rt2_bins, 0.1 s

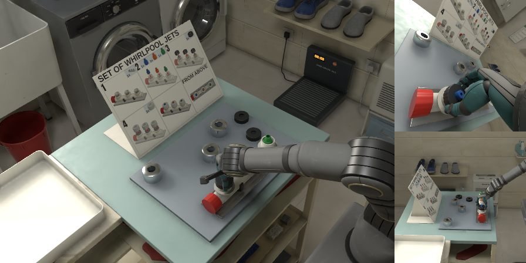R 467 95 944, 0 1 -100, 77 -63 -1, 44, tips 14 7 105, 18 64 105, 4 65 105. Base. Camera -15 642 1849, 51 -49 -70, -73 -68 -6

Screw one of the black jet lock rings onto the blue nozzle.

0 127 127 128 127 128 88 161 128 128 128 128 128 128 128 128 128 128 128 128
